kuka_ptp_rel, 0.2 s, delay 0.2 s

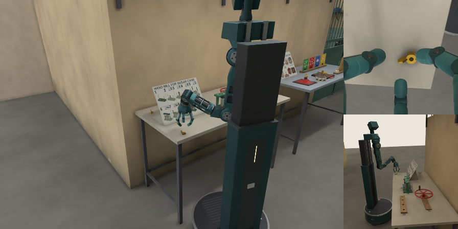R joints -56 -2 119 -38 -95 -123, 316 219 73, 6 2 -100, -98 20 -5, 45, tips 0 -31 153, 27 15 152, -27 15 152. Torso joints 718. Base. Camera -1045 712 797, 87 -26 -41, -30 -95 -3

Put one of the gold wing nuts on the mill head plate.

PTP_REL {A1 -0.20, A2 0.17, A3 -0.27, A4 -0.07, A5 -0.07, A6 0.18}
GRIP(45.2)
